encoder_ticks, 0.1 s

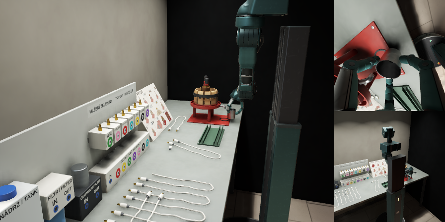R joints 96 23 73 37 -61 146, 126 -498 77, 28 -2 -96, -40 91 -14, 53, tips 0 -34 152, 30 18 152, -30 17 152. Torso joints 812. Base. Camera 175 1408 637, 20 -94 -29, -98 -21 -1
3143,2312,2873,2474,1351,3714,53,0,-34,152,30,18,152,-30,17,152,812,0,0,2048

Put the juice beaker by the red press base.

3118,2315,2855,2458,1378,3727,38,0,-25,149,18,11,149,-18,10,148,812,0,0,2048
